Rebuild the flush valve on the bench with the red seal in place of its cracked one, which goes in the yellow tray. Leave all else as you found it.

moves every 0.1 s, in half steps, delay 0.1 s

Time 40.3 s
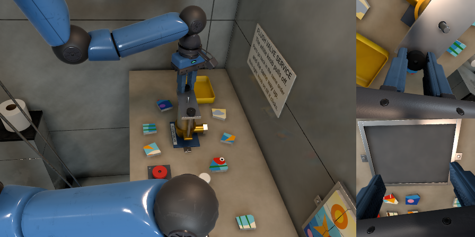C543 R508632294500600500471500596094e432596303 L516639435500600500430500429026e440591414

L500498500500394500500
L500498500500416500500
L502498499500438500510
L502498499500462500500
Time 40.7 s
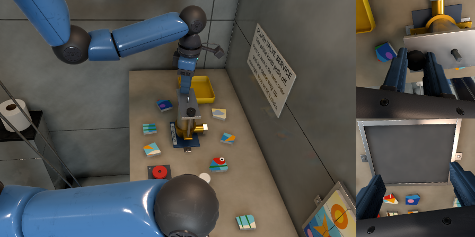C543 R508632294500600500471500596094e432596303 L516639435500600500487500401026e440591414

L502498499500482500500
L502498499500492500500
hold
hold
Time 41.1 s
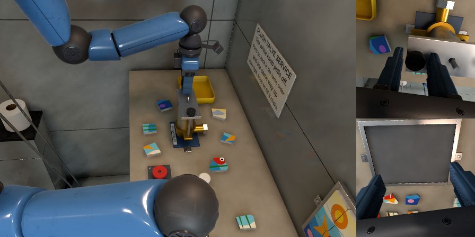C543 R508632294500600500471500596094e432596303 L516639435500600500507500400036e440591414

hold
hold
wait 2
L500500500500524500500
L500500500500550500500
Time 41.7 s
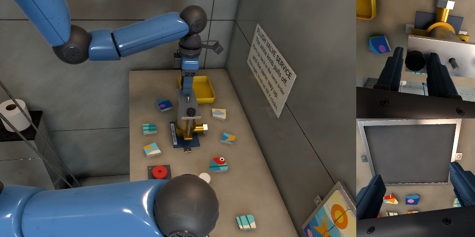C543 R508632294500600500471500596094e432596303 L516639435500600500504500400036e440591414

L498500501500576500500
L498500501500598500500
L500498500500606500500
L500498500500608500500
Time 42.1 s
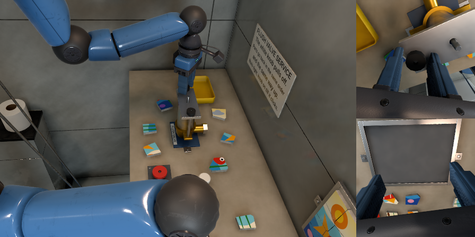C543 R508632294500600500471500596094e432596303 L516639435500600500436500423036e440591414

L500500500498608501500
L500500500498608501500
L500500500500610500500
L500500500500610500500
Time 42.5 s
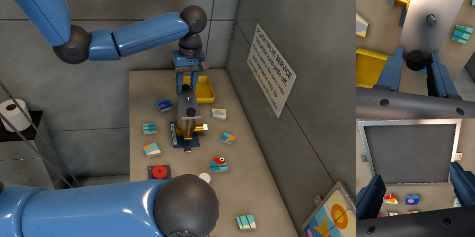C543 R508632294500600500471500596094e432596303 L516639435500600500400500495036e440591414

L499498498500608500500
L500498500500608500500
L500500500500608500500
L500500500500608500500
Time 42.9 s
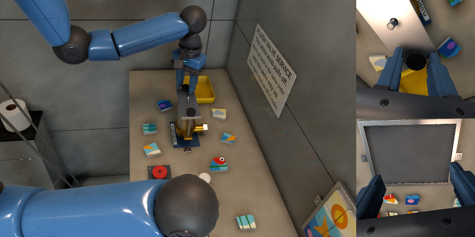C543 R508632294500600500471500596094e432596303 L516639435500600500429500571036e440591414

L500500500500608500500
L500500500500608500500
L500500500500608500500
L498498501500608500500
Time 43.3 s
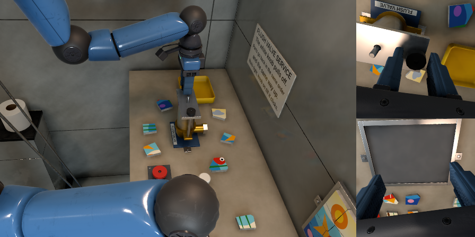C543 R508632294500600500471500596094e432596303 L516639435500600500494500600036e440591414

L498498501500608500500
L500500500500608500500
L500500500500610500500
L500500500500610500500
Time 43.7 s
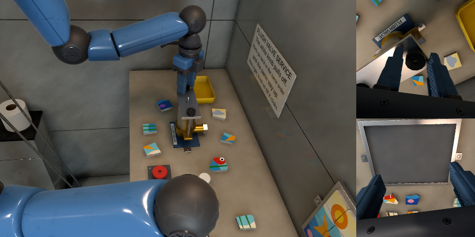C543 R508632294500600500471500596094e432596303 L516639435500600500570500572036e440591414

L500500500500608500500
L500498500500608500500
L500498500500608500500
L500500500500608500500
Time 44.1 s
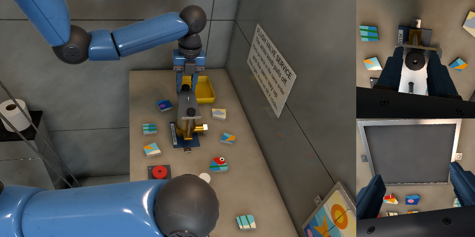C543 R508632294500600500471500596094e432596303 L516639435500600500600500497036e440591414

L499500498500608500500
L499500498500604500500
L500500500500586500500
L500500500500562500480
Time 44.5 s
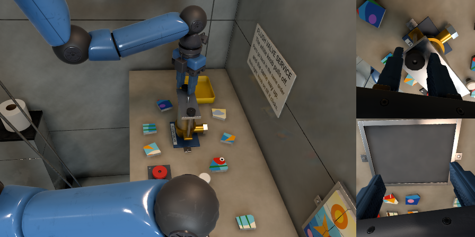C543 R508632294500600500471500596094e432596303 L516639435500600500563500422036e440591414

L500498500500536500500
L500498500500514500500
L500498500500486500500
L498500501500458500500
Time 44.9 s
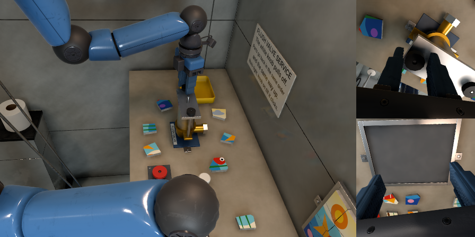C543 R508632294500600500471500596094e432596303 L516639435499600500550500414028e440591414

L499500498500428500500
L499500498500408500500
L499498498500400500500
L499498498500398500500
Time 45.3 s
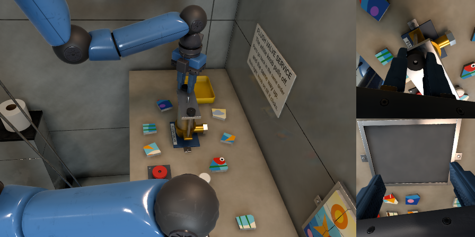C543 R508632294500600500471500596094e432596303 L516639435499600500589501455026e440591414

L501498497500398500500
L501498497502396499500
L501498497502396499500
L501498497499398498500
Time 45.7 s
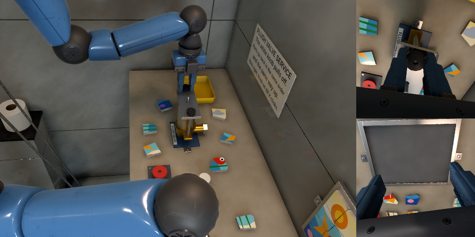C543 R508632294500600500471500596094e432596303 L516639435499600500595501532026e440591414

L501498497499398498500
L502498499500398500500
L502496499502398499500
L502496499502398499500
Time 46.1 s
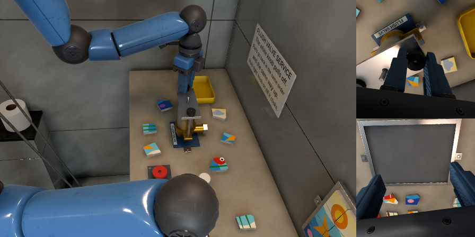C543 R508632294500600500471500596094e432596303 L516639435499600500544501590026e440591414

L502496499500398500500
L502496499502396499500
L502496499502396499500
L502496499500398500500
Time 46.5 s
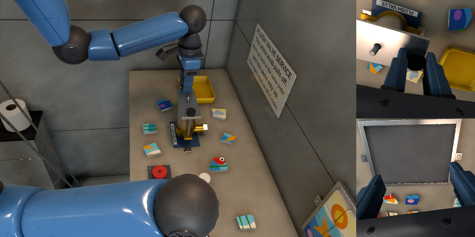C543 R508632294500600500471500596094e432596303 L516639435500600500468500595026e440591414

L502496499500398500500
L502498499500398500500
L502498499500398500500
L500500500500402500500
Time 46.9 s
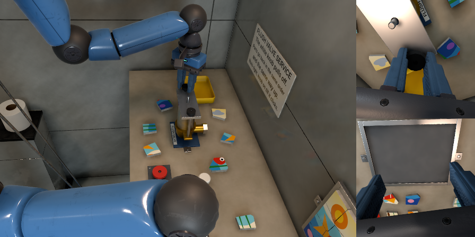C543 R508632294500600500471500596094e432596303 L516638435500600500407500536026e440591414

L500500500500420500500
L500500500500442500500
L500498500500468500500
hold
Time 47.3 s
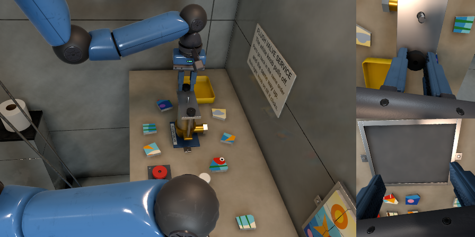C543 R508632294500600500471500596094e432596303 L516638435500600500400500492026e440591414

hold
hold
L500482500
L500464496500502500500
L501452471500512500500
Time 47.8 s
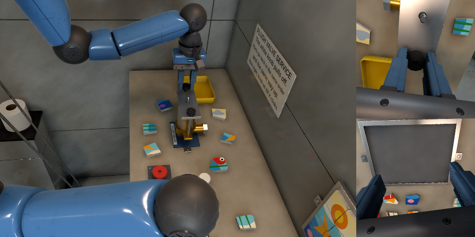C543 R508632294500600500471500596094e432596303 L516636435500600500400500490026e440591414

L501448445500524500500
L502464428500530500500
L504484418500536500500
L505498413500538500500
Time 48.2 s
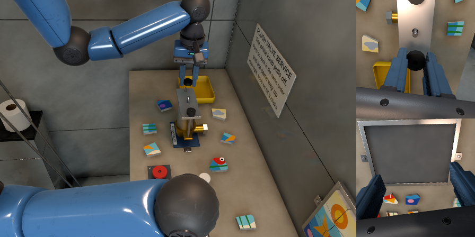C543 R508632294500600500471500596094e432596303 L516627425500600500400500506026e441591411

L505506413500538500500
L505510413498538501500
L503510416498536501500
L505512420500536500500
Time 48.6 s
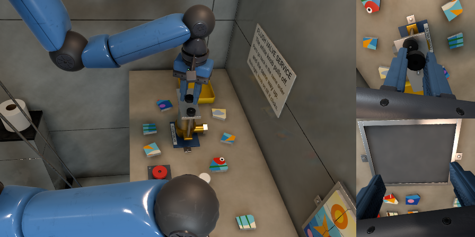C543 R508632294500600500471500596094e432596303 L517628405500600500406500535026e441591405

L504520422500538500500
L503528429498538501500
L503534436497538499500
L503542440499538498500
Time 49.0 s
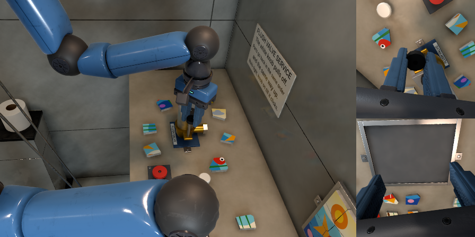C543 R508632294500600500471500596094e432596303 L518632388499600500420499560026e442591400

L502550447500536500500
L500558454500536500500
L501564461497538499500
L503572466497538499500
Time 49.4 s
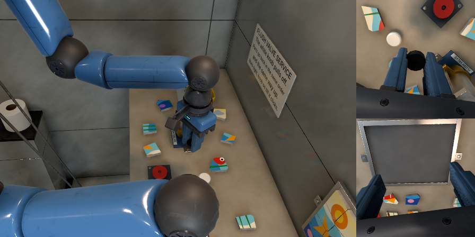C543 R508632294500600500471500596094e432596303 L519643376499600501441499580026e442590397

L503578471499536498500
L501582471500536500500
L500584474500536500500
L501578478499530498500
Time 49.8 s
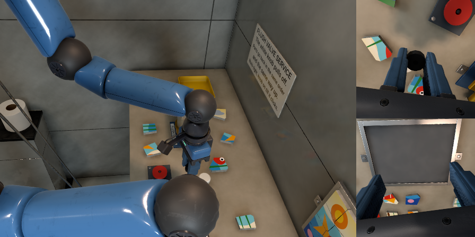C543 R508632294500600500471500596094e432596303 L519663368499600500469499595026e446588393

L499568483499522498500
L501546491499512498500
L499524498500504500514
L498510501
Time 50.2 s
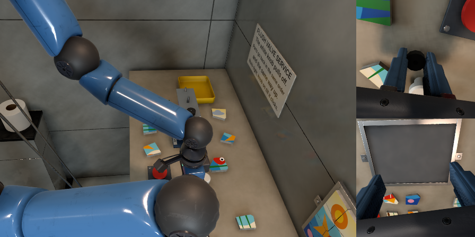C543 R508632294500600500471500596094e432596303 L519676365500600500483500599026e450586391

L500504500
hold
hold
hold
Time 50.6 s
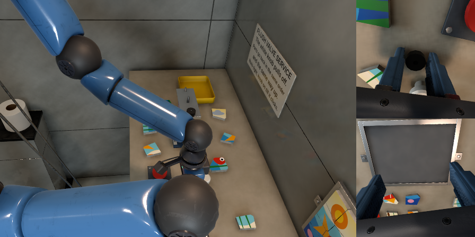C543 R508632294500600500471500596094e432596303 L519677365500600500483500599040e451586390

hold
hold
L499484503
L500466504500504500500
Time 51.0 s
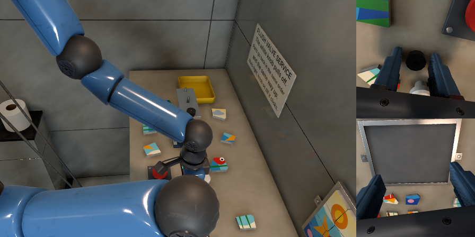C543 R508632294500600500471500596094e432596303 L519677365500600500483500599040e451586390

L500448515500516500500
L498434527500528500500
L499430533500534500500
L501430532500536500500
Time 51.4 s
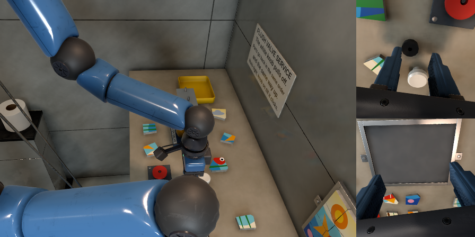C543 R508632294500600500471500596094e432596303 L519666369500600500495500600040e445589394

L501432532500536500500
L501434532501536502500
L500436535501536502500
L500436535500536500500
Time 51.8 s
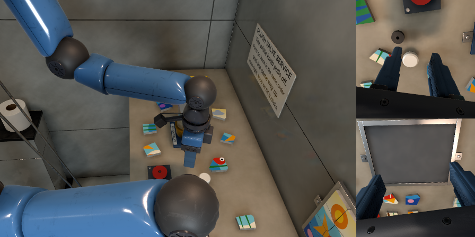C543 R508632294500600500471500596094e432596303 L519651376500600500522500598040e442590397

L500440537500536500500
L499444539501536502500
L501450543501536502500
L501458548500536500500
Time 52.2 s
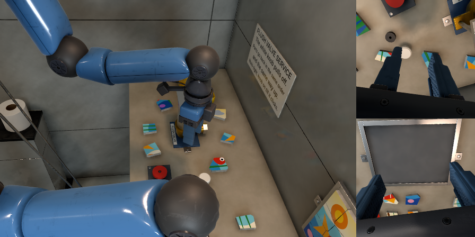C543 R508632294500600500471500596094e432596303 L519636385500600500551500586040e442591400

L500468552500536500500
L499480559502536499500
L500496567502536499500
L500512567500534500500
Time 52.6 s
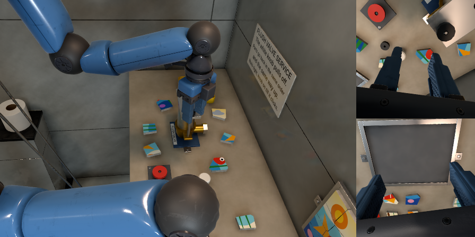C543 R508632294500600500471500596094e432596303 L519630398500600500573500568040e442591404

L500532550501524502500
L500544530500514500500
L499536513500506500500
L499522503502502499475
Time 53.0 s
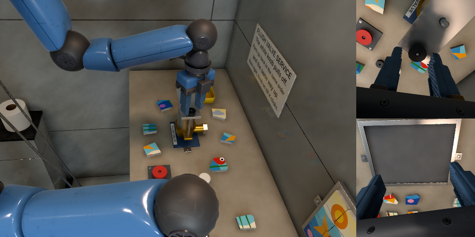C543 R508632294500600500471500596094e432596303 L519637408499600499583501556040e441591406

L502510499
L500504500
L500500500
hold
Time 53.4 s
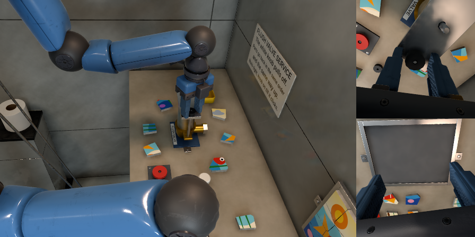C543 R508632294500600500471500596094e432596303 L519640408500600500583500555030e440591406

hold
hold
hold
L500500500500478500500
L500500500500452500500
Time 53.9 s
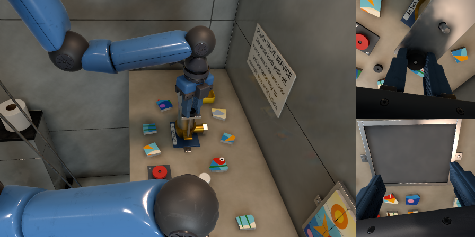C543 R508632294500600500471500596094e432596303 L519640408500600500583500555026e440591406

L500500500500428500500
L500500500500410500500
L500500500500400500500
L500500500500398500500
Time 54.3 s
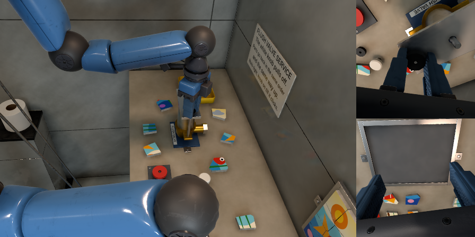C543 R508632294500600500471500596094e432596303 L519640408500600500536500593026e440591406

L500500500500400500500
L501500502500398500500
L501500502500398500500
L501500502500398500500
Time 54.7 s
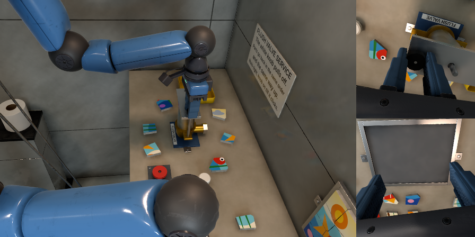C543 R508632294500600500471500596094e432596303 L519640408500600500469500595026e440591406

L501500502500398500500
L501500502500398500500
L501500502500398500500
L501500502500398500500
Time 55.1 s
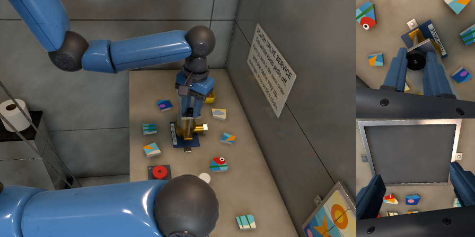C543 R508632294500600500471500596094e432596303 L519640408500600500407500537026e440592406

L501500502500398500500
L501498502500398500500
L501498502500400500500
L501498502500400500500
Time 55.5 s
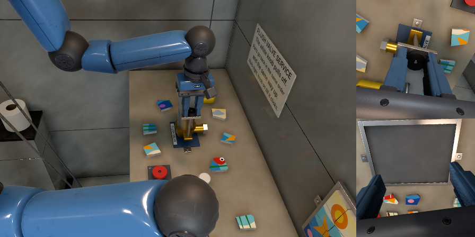C543 R508632294500600500471500596094e432596303 L519640408500600500404500470026e440592406

L501498502500398500500
L500498500500402500500
L500498500500420500500
L500498500500442500510
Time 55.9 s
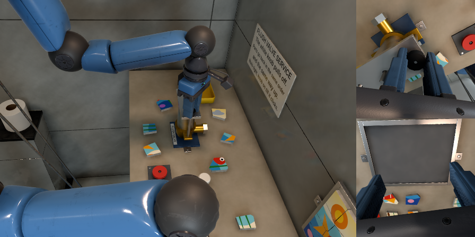C543 R508632294500600500471500596094e432596303 L519639408500600500451500413026e440592406

L501500502500464500500
L501500502500482500500
L500500500500492500500
hold
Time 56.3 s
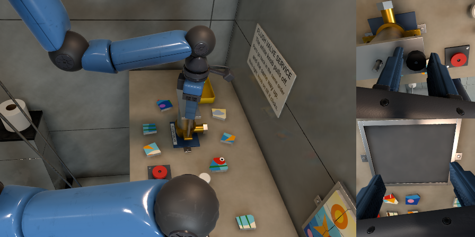C543 R508632294500600500471500596094e432596303 L519640408500600500480500402036e440591406

hold
hold
hold
L498498501500524500500
L498498501500550500500
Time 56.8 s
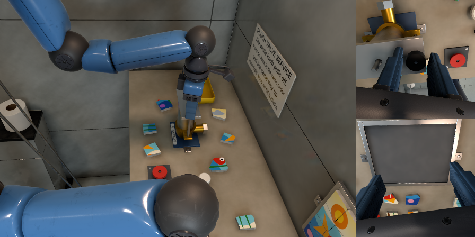C543 R508632294500600500471500596094e432596303 L519639408500600500474500403036e440592406

L500500500500576500500
L500500500500598500500
L500500500500606500500
L500500500500608500500
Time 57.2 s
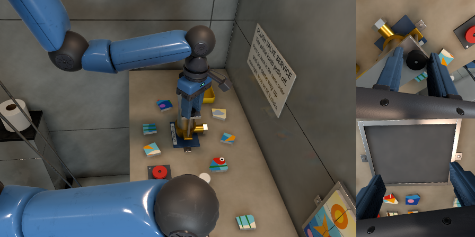C543 R508632294500600500471500596094e432596303 L519639408500600500419500442036e440592406

L500500500500608500500
L500498500500608500500
L500498500500608500500
L500500500500608500500
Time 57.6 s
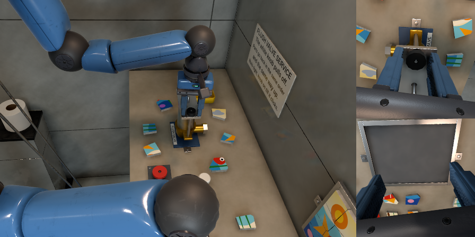C543 R508632294500600500471500596094e432596303 L519639408500600500401500510036e440592406

L500500500500608500500
L500500500500608500500
L500498500500610500500
L500498500500610500500
